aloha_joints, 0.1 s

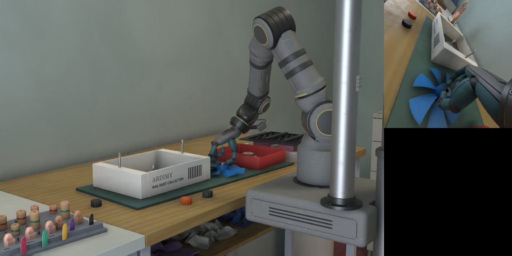R joints 142 -26 115 132 79 62 -132, 393 -23 32, 2 2 -100, 62 78 3, 9, tips 16 23 91, 16 53 92, 6 38 52. Torso joints 457. Base. Camera -517 1225 385, 63 -76 -15, -77 -63 -1
[2.480, -0.452, 2.006, 2.301, 1.382, 1.082, -2.305, 0.12, 0.016, 0.023, 0.091, 0.016, 0.053, 0.092, 0.006, 0.038, 0.052, 0.457, 0.000, 0.000, 0.000]

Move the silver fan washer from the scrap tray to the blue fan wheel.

[2.480, -0.451, 2.006, 2.302, 1.381, 1.082, -2.307, 0.17, 0.016, 0.020, 0.091, 0.016, 0.057, 0.092, 0.006, 0.037, 0.053, 0.457, 0.000, 0.000, 0.000]
